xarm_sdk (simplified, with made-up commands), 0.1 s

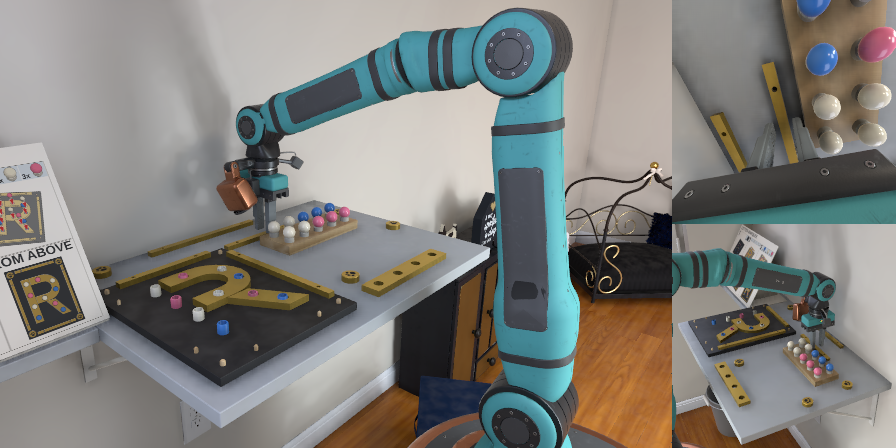R 670 -36 27, 0 0 -100, -99 16 0, 25. Camera -68 849 437, 50 -80 -33, -85 -53 1
arm.set_servo_cartesian([670.3, -35.9, 26.9, -180.0, 0.2, -99.1])
arm.set_gripper_position(193)

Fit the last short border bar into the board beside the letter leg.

arm.set_servo_cartesian([670.0, -35.8, 15.8, -179.9, 0.2, -99.1])
